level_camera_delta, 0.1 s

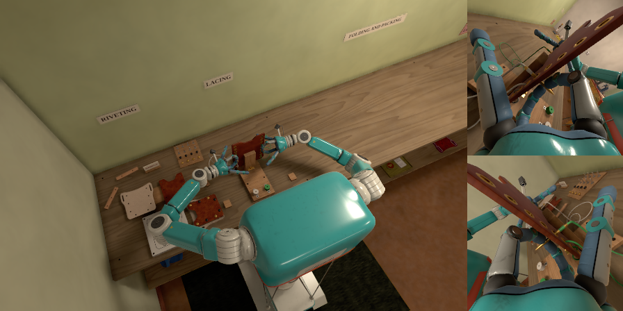R 75 1210 803, -97 14 -21, 14 99 3, 2, tips 0 -8 111, 89 0 114, 0 7 111, -90 0 113. L -42 1212 753, 82 14 55, 11 -99 8, 2, tips 0 8 111, 91 0 113, 0 -8 112, -90 0 113. Base. Camera 1379, -4 84 54, 100 5 0

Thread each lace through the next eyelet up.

R500500500500500500505t500497500i501500499m500503500r499500499 L500500500500500500504t500503500m500497500r500500500 B500500500
